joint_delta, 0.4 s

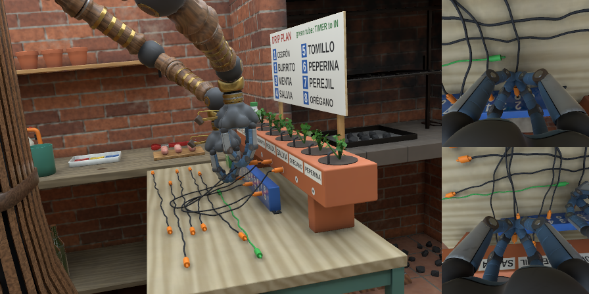R joints 37 69 -114 94 63 -68 28, 643 -128 147, 5 -1 -100, 78 63 4, 2, tips 0 -10 177, 10 0 176, 1 11 177, -11 -2 177. L joints 30 56 -111 80 53 -65 14, 633 69 43, 7 -1 -100, -63 78 -5, 4, tips 0 12 177, 10 0 176, 1 -12 176, -10 2 176. Torso joints 644. Base. Camera 402 -1271 434, 15 97 -20, 98 -17 -9

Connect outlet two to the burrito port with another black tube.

R500500500500500500500498t500510494i486500491m499484490r516502490 L491505497481507520485496t500490494i486500491m499514491r514498491 B500500500
